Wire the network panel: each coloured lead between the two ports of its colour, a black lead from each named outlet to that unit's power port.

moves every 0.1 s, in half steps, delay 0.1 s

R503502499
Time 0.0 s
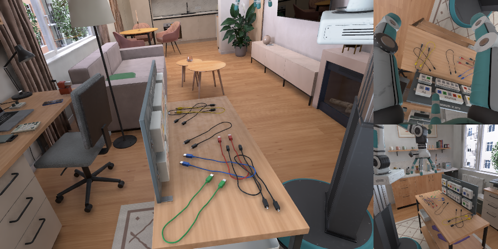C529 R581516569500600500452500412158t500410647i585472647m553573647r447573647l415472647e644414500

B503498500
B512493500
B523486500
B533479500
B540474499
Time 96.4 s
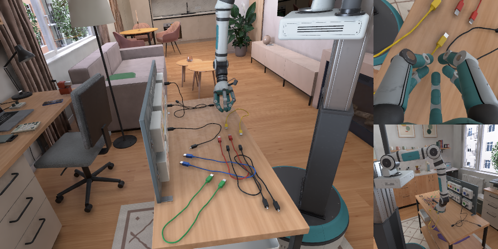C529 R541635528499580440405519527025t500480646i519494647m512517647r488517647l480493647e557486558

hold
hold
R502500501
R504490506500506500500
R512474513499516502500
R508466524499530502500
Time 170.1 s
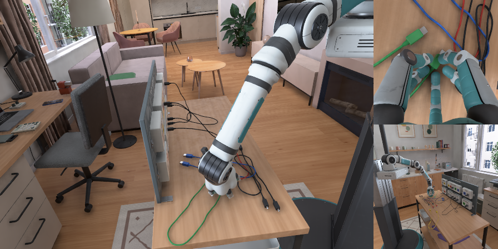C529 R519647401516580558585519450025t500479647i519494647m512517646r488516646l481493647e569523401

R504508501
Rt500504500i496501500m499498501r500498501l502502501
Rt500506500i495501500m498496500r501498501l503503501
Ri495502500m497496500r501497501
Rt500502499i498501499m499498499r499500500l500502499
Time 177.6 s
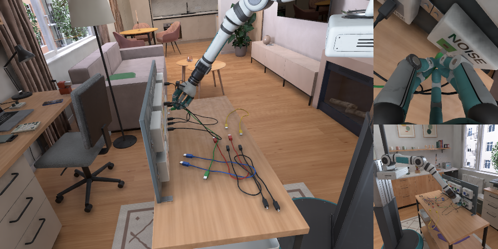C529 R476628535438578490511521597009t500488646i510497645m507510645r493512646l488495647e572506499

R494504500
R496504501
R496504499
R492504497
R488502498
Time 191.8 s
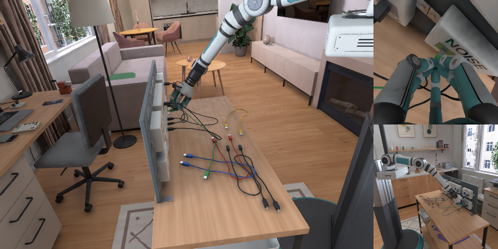C529 R473629535439579490512521597009t500489646i510497645m506510645r491512647l488495647e571510497

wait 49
R503500499
R509498499
R511496500
R509492499
R505494498t500499501i502499501m501500501r501499500l499501500
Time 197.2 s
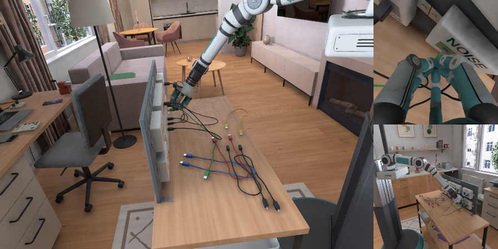C529 R474629535439579490512521597009t500489646i510497645m506510645r492511646l489495646e571509498

R500496500
R496500499i501499501m501500501
R494502498
R494502500l501500500
R494502500
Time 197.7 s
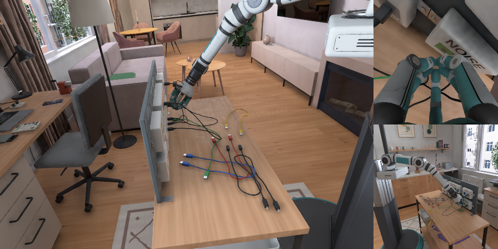C529 R473628534439579490512521597010t500487647i512496646m508511646r493511647l487496647e571508497

hold
hold
hold
R525490501t500497500i503499500m502502500r498503500l497499500
R550480503t500493500i507498500m504505500r496505500l494498500
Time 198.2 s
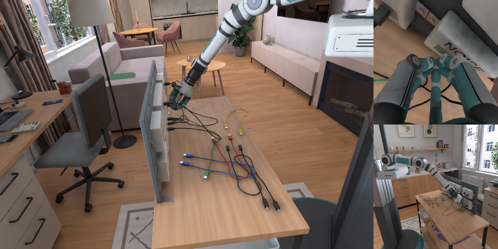C529 R472628534439579490512521597010t500487647i512496646m508511647r493511647l488496647e571509497

R571472503500502500500t500493500i507498500m504506500r496506500l493498500
R584470498499506497500
R589466490499514496500
R589466479500520494500r499501500
R566472464501526492500
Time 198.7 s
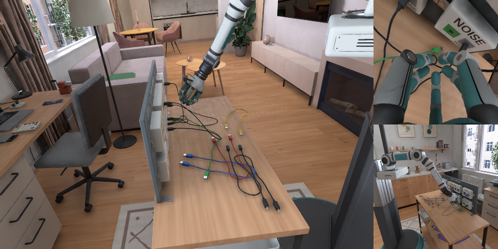C529 R491620534439579494518521596024t500480647i519494646m512516646r489516646l481494647e574488501

R537482452500532489500
R508494443500532489500
R490502445502532490500
R482506455501528492500
R483506466500524494500
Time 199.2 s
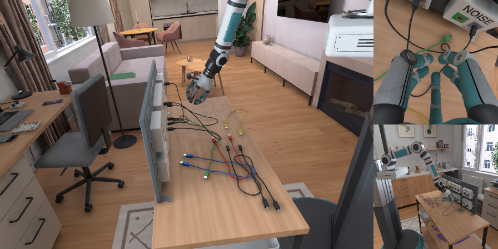C529 R499616522447584511545518587025t500480647i519494646m512517647r488517646l480494647e571474491

R484504473500522494500
R492504482499514496500
R498502493
hold
R502500501
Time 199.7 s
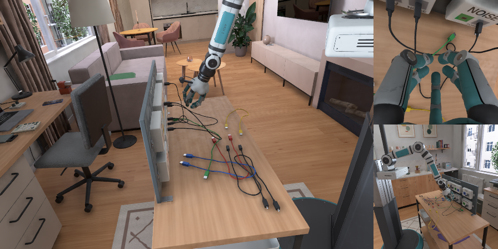C529 R495617516453587518559515579025t500480647i519494646m512517647r488517646l480494647e567474484

hold
R499504502498502499500
R496508505497504497500
R495508509495504496500
R495508507495504496500
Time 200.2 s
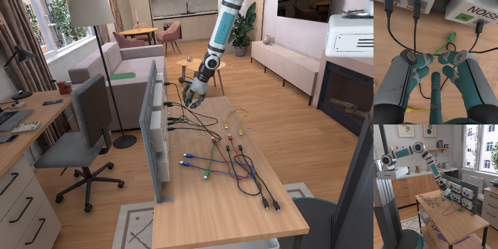C529 R495618517455587518560515578025t500480647i519494646m512517647r488517646l480494647e567475484

R497510509498504493500
R495510509509504486500
R493508508516504480500
R495512507515506488500
R495514509511506500500
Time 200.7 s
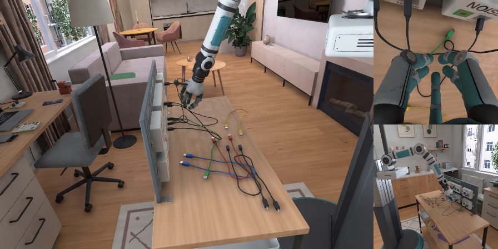C529 R492620520465591523564506576025t500480647i519494646m512517647r488517646l480494647e565478482

R493512512509506505500
R493512512509506505500
R492516510509506505500
R491514512505506508500
R491516512502506513500
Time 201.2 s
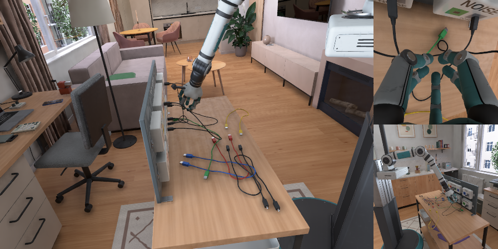C529 R490624523465588533568500573025t500480647i519494646m512517647r488517646l480494647e562484480

R493516514499506515500
R493516512499504515500
R493516512497504514500
R493518512495504515500
R495522513492504516500
